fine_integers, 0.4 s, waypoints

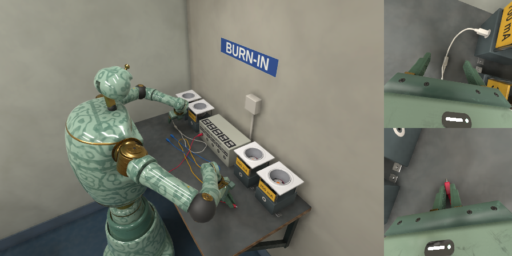R 442 -388 18, 32 -42 -85, -82 -57 -2, 12. L 483 328 77, -2 56 -83, 100 5 1, 80. Base. Camera 2 -914 960, 35 73 -59, 88 -47 -5
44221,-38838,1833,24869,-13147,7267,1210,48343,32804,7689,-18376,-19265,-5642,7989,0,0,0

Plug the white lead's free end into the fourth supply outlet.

44300,-38871,2116,25009,-12947,7291,0,48352,33203,7533,-18377,-19264,-5641,7189,-8,-10,-2
